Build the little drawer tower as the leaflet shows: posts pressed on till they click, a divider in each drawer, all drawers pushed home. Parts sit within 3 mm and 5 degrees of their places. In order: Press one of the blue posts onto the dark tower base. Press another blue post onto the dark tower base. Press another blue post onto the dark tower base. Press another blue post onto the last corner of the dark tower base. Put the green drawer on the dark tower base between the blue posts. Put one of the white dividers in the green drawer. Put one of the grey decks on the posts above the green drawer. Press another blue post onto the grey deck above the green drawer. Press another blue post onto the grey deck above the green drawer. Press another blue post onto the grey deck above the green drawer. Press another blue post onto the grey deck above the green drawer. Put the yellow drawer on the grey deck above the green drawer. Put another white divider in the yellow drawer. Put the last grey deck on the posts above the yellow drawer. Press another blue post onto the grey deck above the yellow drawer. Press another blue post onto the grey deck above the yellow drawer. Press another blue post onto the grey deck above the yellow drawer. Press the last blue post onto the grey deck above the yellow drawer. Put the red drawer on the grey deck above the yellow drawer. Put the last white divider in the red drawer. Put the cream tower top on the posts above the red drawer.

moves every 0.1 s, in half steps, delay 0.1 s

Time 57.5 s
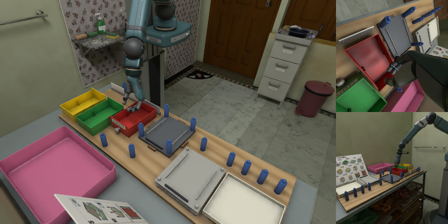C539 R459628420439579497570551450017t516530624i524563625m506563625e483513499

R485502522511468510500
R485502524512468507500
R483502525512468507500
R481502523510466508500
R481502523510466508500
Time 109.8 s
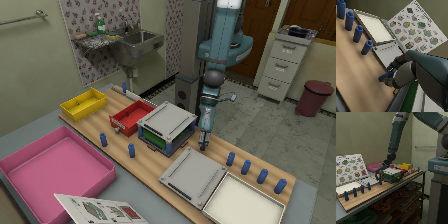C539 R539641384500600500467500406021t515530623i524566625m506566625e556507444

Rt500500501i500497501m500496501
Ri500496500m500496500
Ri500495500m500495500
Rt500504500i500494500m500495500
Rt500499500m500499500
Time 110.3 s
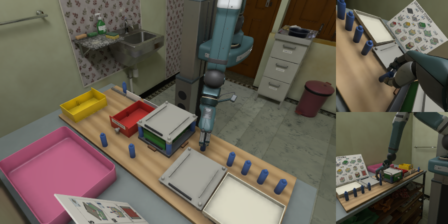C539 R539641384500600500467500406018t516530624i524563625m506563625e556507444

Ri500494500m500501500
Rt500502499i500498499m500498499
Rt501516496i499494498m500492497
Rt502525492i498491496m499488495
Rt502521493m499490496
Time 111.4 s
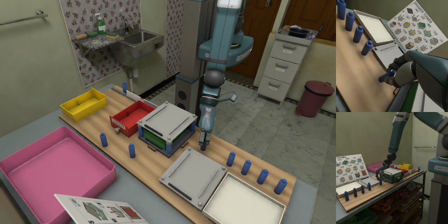C539 R539640384500600500467500406013t516532624i524559625m506561625e556506445

R477426532500508500500
R469418540500510500500t502523492i497489496
R464420546500512500500t502526490i497487495m499486494
R460436549500514500500t503529488i497486495m499485493
R459456551500514500500t503530487i497485494m500484492
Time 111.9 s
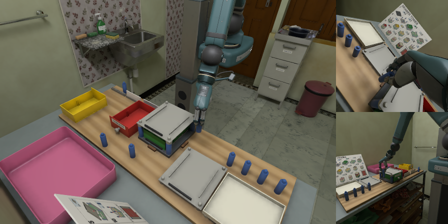C539 R532620393500600499460499408012t516532624i524559625m506561625e558492462

R449474562502518500500
R440484574502522500500
R433488580500524500500
R431490582500526502500
R430492585500526502500
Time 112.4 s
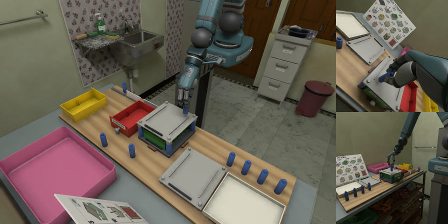C539 R519613410500600499444499417012t516532624i523559625m508561625e558486476

R433494582502526501500
R443496569502522500500
R455500554502518500500
R469512534500510502500
R482520519500504502500
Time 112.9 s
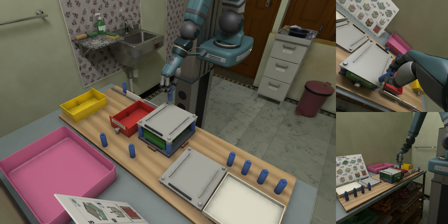C539 R505611427500600499429500430012t516532624i523559625m508561625e556484484

R490514511
hold
R499500502500500500500
hold
hold
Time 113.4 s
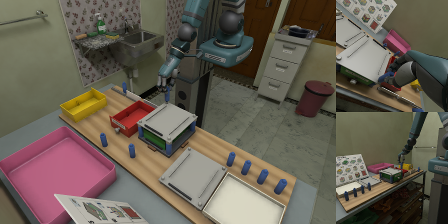C539 R502614431499600500426499433012t516532624i523559625m508561625e553485483

hold
R500504500
R500510498
R500516498
R500520500
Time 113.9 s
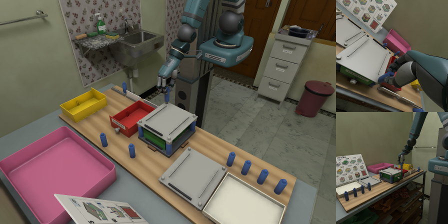C539 R501615431500600500426500433012t516532624i523559625m508561625e552486482

R500520502
R502518501
R502518501
R502520501
R500520500501500498500
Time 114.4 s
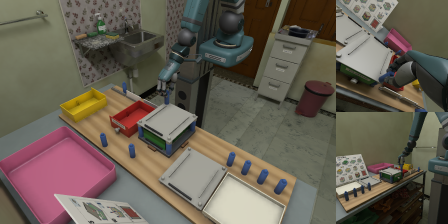C539 R501619431499600499426499433012t516532624i523558625m508561625e549487479

hold
hold
R502510501t502524491i498489496m498489495
R502502501t501508498i500496499m499496499
R502502500t500499500i500501500m500501500
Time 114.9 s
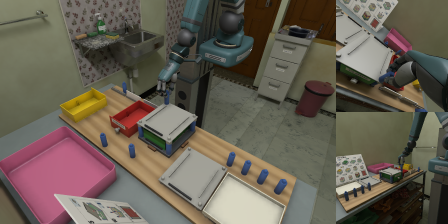C539 R501619431499600500426499433012t515532624i523558625m508561625e549488479

R502500501t500497500i500503500m501503500
R502486501t500495500i500505500m501505500
R500470500t500492500i500511500m500509500
R497458495t500494500m499508500
R490460486m499505500
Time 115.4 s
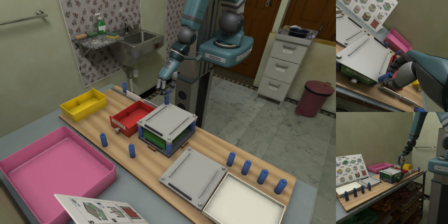C539 R502616431500600500426500433024t515526624i524564625m508567625e552486482

R478474470500498500500
R468492454
R456510438500496500500m500499500
R449524426500496500500
R446532420500496500500
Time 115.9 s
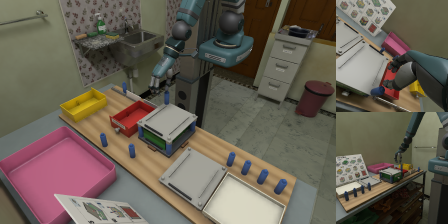C539 R495611421500600500427500431033t515523624i524571625m507571625e551487479

R446534418498496500500
R446534420499496502500
R446534420499496502500
R446536420
R446538420498498500500
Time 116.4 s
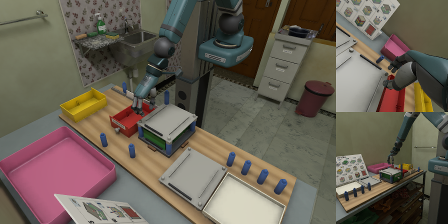C539 R480620400500600500430501428033t515522624i524571625m507571625e537500464

R446538422499496502500
R452536427
R462530445
R475520465498500500500
R488508482
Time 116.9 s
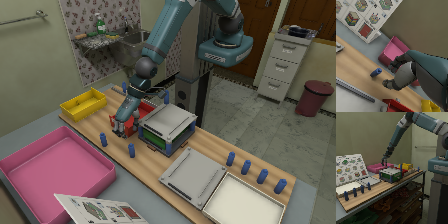C539 R467630380500600500432501427033t515522624i524571625m507571625e528518452

R497502495
hold
hold
hold
R509510494500498500500
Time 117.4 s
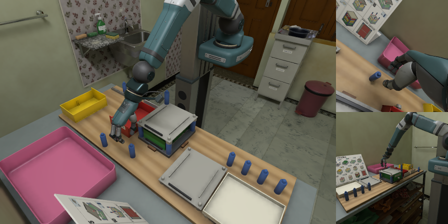C539 R465631378500600500432500427033t515522624i524571625m507571625e527520451

R516520488500496500500
R521530483500494502500
R521538483500494500500t500503500i500497500m500497500
R514536488t501507499m500497499
R505530497t500503500m500498500
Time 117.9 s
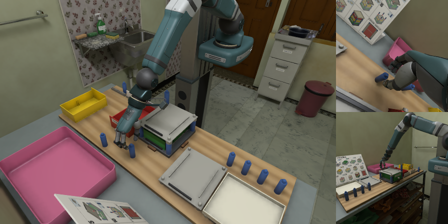C539 R469637375500600500435500424032t515523624i524571625m507570625e527524448

R502516500t501511498i500495499m500495499
R500506500t500498501i500499500m500501501
Rt500508498i500495499m500497499
Rt499501501i500497501m500497501
hold
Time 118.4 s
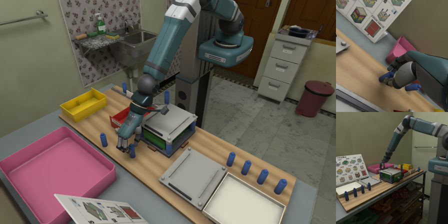C539 R469641374500600500435500424021t516530624i524566625m507567625e527527446

Rt499495501i500497500m500502500
Ri500494500m500503500
Rt500497500
Ri500495500
Ri500494500
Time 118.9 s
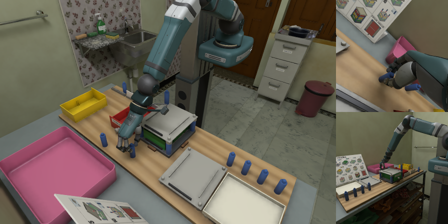C539 R469641374500600500435500424020t515527624i524559626m507567625e527527446

Rt501506499i500497499m500498499
Rt501514497i499495498m500494498
Rt502517496i498494497m499493498
Ri498491497m499494498
Rt503515496i497488496m500494499
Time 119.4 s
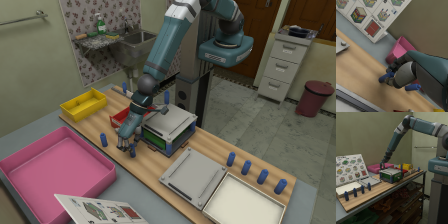C539 R469641374500600500435500424014t514531624i524558626m506563624e527527446

Rt503518494i497487495m500493498
Rt503520493i497486494m500493497
hold
R502496500
R502482501t504520493
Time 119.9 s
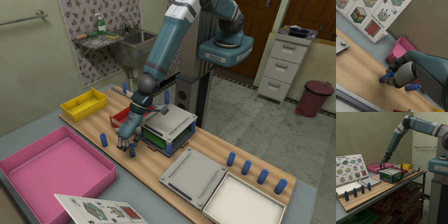C539 R469641374500600500435500424012t514532624i524556625m506562624e527527446

R507462504
R524440515500498500500
R543424525500496500500
R555418530500496500500t505521492m500492497
R562418535500494500500t505524490i496486494m500490496
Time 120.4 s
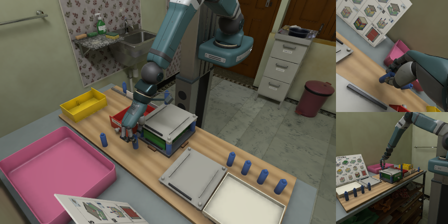C539 R474629377500600500436499423012t514532624i524556625m506562624e532515451

R573432540502494500500t505527489i496484493m499489495
R583448546501494498500t505528488i496483492m499488495
R590468550501492498500
R595484551502490500500
R599494552502490500500
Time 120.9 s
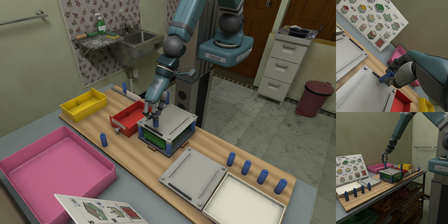C539 R492613387499600499440499420011t514533623i525555625m506562624e546496463

R599496552501490498500
R599496552501488498500
R597496553502488500500
R583498544502488500500
R565504532502490500500
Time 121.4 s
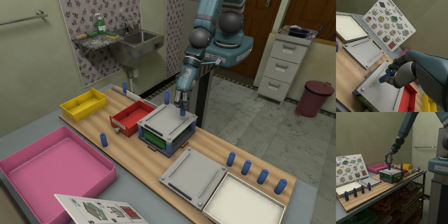C539 R520611404499600499449499414010t514533623i525555625m506563624e558487474

R542514519501494498500
R523522509t505524490i495485493m500489495
R511516504t505518493i496488495m500491496
Rt505518494
Rm500492497
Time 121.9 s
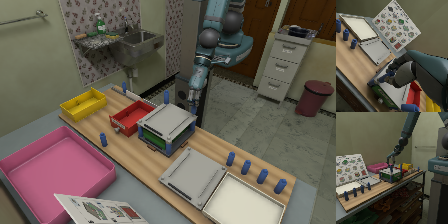C539 R530614409500600500453500412011t514533623i523556625m506562624e561485475

R502500500
hold
hold
hold
R501504496500498500500
R502508491
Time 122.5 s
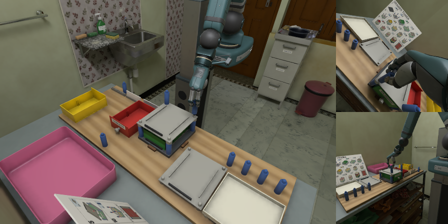C539 R530614409500600500453500412011t515532624i524556625m506562624e561486475

R502514493
R502520500
R500520502t503520493
R501518504
R500518502
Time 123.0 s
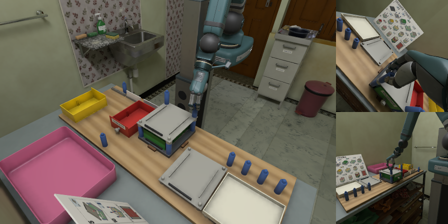C539 R531618408500600500454500411011t515532624i524556625m506562624e560487471

R500520502t504522492i497486494m500491496
Rt504525490i496485493m500490496
R500518502t504529488i496486494m500489496
hold
hold
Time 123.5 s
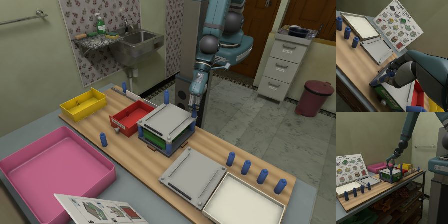C539 R531619408499600499454499411011t514532624i523555625m505561623e559488470

R500508502t503522492i498489496m500492497
R500500502t501508498i499496499m500497499
Rt500499500i500501500m500501500
R500500500t500497500i500503500m500503500
R500486500t500495500i500505500m500504500
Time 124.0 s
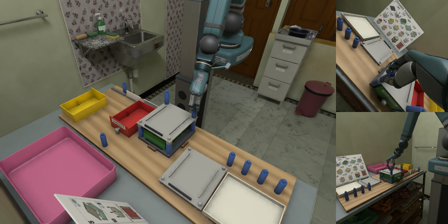C539 R531619408500600500454500411013t514531624i523556625m505563624e559488471

R500472500t501492500i501514500m501509501
R503464495500498500500t501494500i500513500
R509464487500496500500i500509500m501504501
R519480475500492500500i500503500m500500501
R526502463500490500500
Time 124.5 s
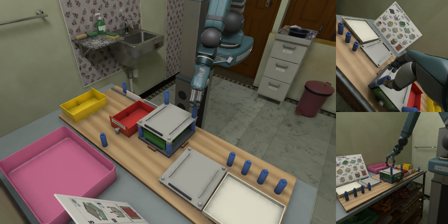C539 R531613407500600500455500411032t515524624i524569625m506572625e563485476

R538518446500486500500
R550526433500482500500t500499501
R556530425500482500500
R559532422498482500500
R559534420498482500500
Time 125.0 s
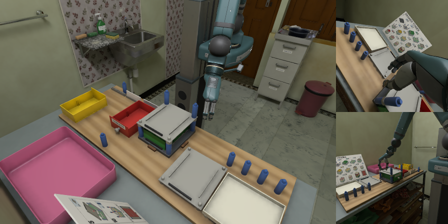C539 R542616392500600501468500405033t515522624i524571625m506571625e563490465

R559534420500484500500
R561532422500484498500
R561532422498484499500
R559532422498486500500
R557530427498488500500
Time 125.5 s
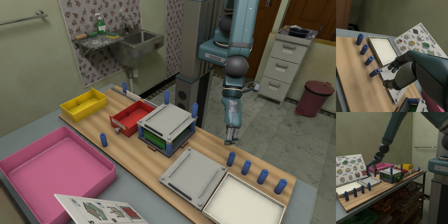C539 R557625371500600501484501401034t515522625i524571625m506571625e567500449

R544522444498490499500
R530514464
R517506484
R505502495500498500500
hold
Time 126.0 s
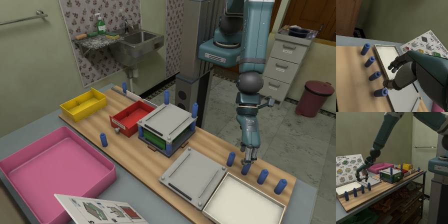C539 R567630358500600500491500400034t515522625i524571625m506571625e571508440

hold
hold
R510508500
R520520499498496500500
R527532500498494500500
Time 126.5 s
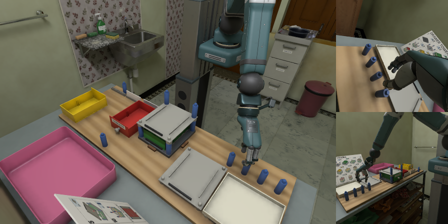C539 R569632358500600500492500400034t515522625i524571625m506571625e571509440

R529538499500494500500t501502500
R518538500t501510498i500496499m500496499
R506530499t500503500i500497500m500497500
R502518500t501511497i499495499m500495498
Rt500498500i500501500m501500500
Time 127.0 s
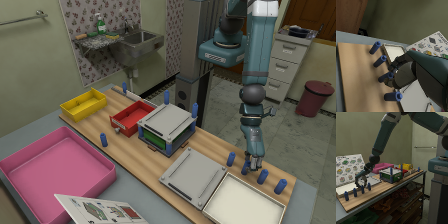C539 R573641357500600500496500400025t515528624i524568625m506568625e573514435

Ri500500501
Rt499499501i501498501m500497501
hold
Ri500494500
Rt500503501i500494500m500495500
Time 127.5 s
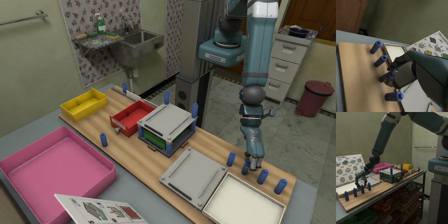C539 R573641357500600500496500400021t515529624i524566626m506565625e573515435

Rt500503500i500494499m500495500
Rt500499500i500494500m500499500
Ri500494500m500501500
Rt501513496i499495498m500494497
Rt503526492i498492496m499489495
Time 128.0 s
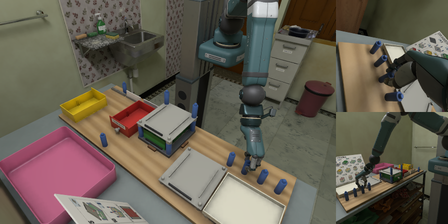C539 R573641357500600500496500400017t515528624i524558626m506563625e573515435

Rt503523493i498494496m499490496
Ri498491496
Rt502521492i498489496m500489495
hold
hold
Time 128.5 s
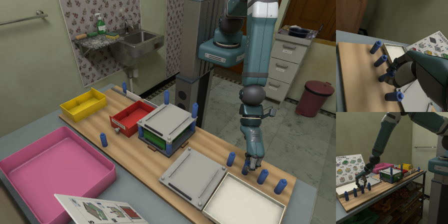C539 R573641357500600500496500400012t515533624i525559625m506562625e573515435

R500482500i497490496
R497462503
R483440508500504500500
R470424513500506500500
R461426518500508500500
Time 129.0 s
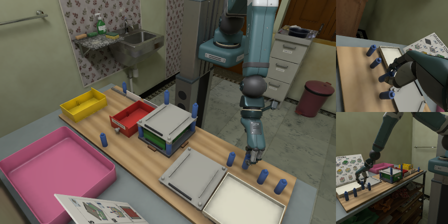C539 R571631358500600499494499400012t515533624i524559625m506562625e573510439

R453438519500510500500t502523492i498489496m499488495
R444462522500512500500t501521492
R434480526502514500500
R419488532502516500500
R406488539500520500500
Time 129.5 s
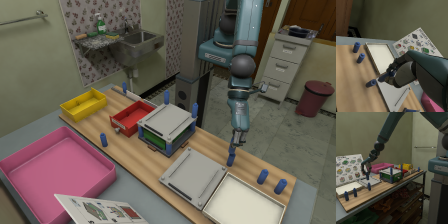C539 R558620364500600499484499401012t515533624i524559625m505562625e568500449

R401486542500520500500t502522492
R399488543500520502500
R399488541500522500500t502525490i497487495m500486494
R399488543502522500500t503528488i497486494m500485493
R397488543502522500500t503530487i497485494m500484493
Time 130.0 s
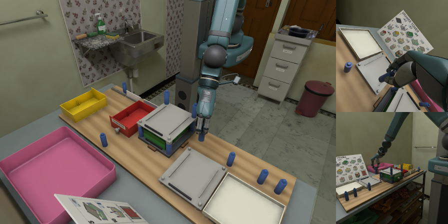C539 R530616375500600499463499407012t515533624i523559625m506562625e559496456

R397488543500522502500
R399488543500522502500
R399488543500522502500
R399490543500522502500
R399490543500520500500
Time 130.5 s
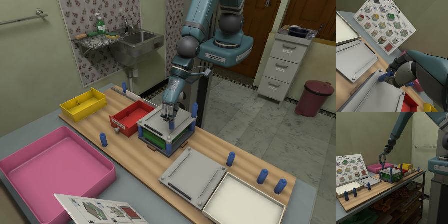C539 R504613386500600500445500417012t515533624i523559625m507562625e550495462

R399492543500520500500
R401492542500520500500
R418494536500516502500
R439498529500512502500
R461510519
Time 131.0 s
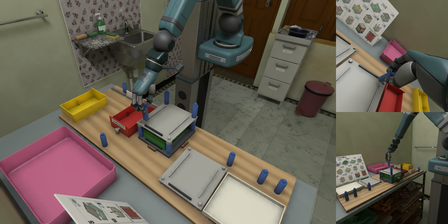C539 R480611396500600500431500427012t515533624i523559625m507562625e541497466

R478520511500504500500t501523492i498488496m499487494
R489514505t501520493i499490497m499488495
hold
Ri498490496
hold
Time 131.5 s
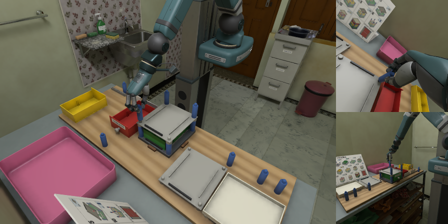C539 R476614398500600500429500429012t515532624i524558625m506562625e538499465

hold
R498504500
R499510502
R500516502
R500520500
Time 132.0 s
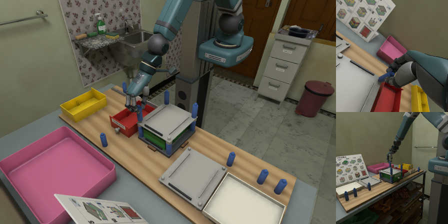C539 R476615398500600500429500429012t515532624i524558625m506562625e537500465

R502520500
R504518501
R504516501
R502518501t502523491m500487494
R500520502t502526490i498489496m500486494
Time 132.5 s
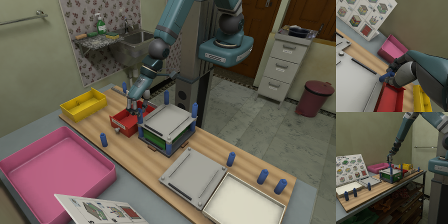C539 R476619398499600499429499429012t515532624i524558625m506561625e536501464

Rt503529488i497487495m499485493
Rt504531486i497486494
hold
R502514501t503523491i498489496m500489495
R502508501t501508498i499496499m501496499
R502502501t500499500i500501500m501501500
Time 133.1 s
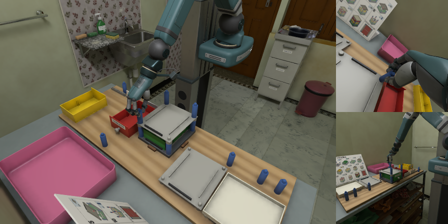C539 R476619398499600499429499429012t514533624i524558625m505562625e536502463

R502500501t500497500i500503500m500503500
R502498501t500495500i500505500m500504500
R500484502t500491500i500510500m500508500
R500468502t501493500i500511500m501508500
R504458507t501496500i500506500m501503500
